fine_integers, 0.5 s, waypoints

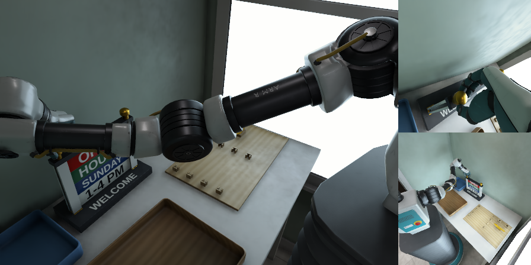R 446 -629 256, 0 0 -100, -55 -84 0, 21, tips 13 29 124, 24 67 125, 6 63 124, -10 41 57, -22 41 52. Base. Camera 478 -3 698, -49 -65 -58, -81 58 3
44571,-62902,25611,-30098,8995,75,2091,1267,2910,12353,2368,6703,12522,558,6300,12439,-969,4097,5706,-2179,4144,5174,0,0,0

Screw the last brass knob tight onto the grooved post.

44828,-63101,25492,-30683,6493,61,2450,1257,2629,12403,2328,6995,12539,562,6615,12470,-928,4108,5678,-2225,4146,5157,10,0,2
